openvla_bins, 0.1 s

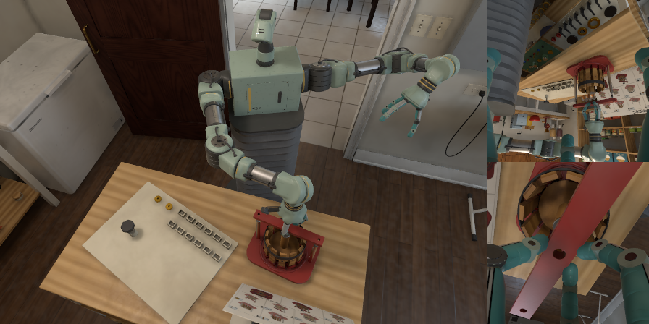R 161 219 1115, 3 59 81, 45 -73 51, 28, tips 0 -31 147, 14 11 143, -14 11 143. L 571 -158 1213, -48 70 53, 77 63 -13, 142, tips 0 82 147, 71 -41 147, -71 -41 147. Base. Camera 1279, -4 -58 -81

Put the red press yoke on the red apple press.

128 129 130 128 128 128 23 128 128 128 128 128 128 128 128 128 128 128 128 128 128 128 255 128 128 128 128 128 128 128 128 128 128 128 128
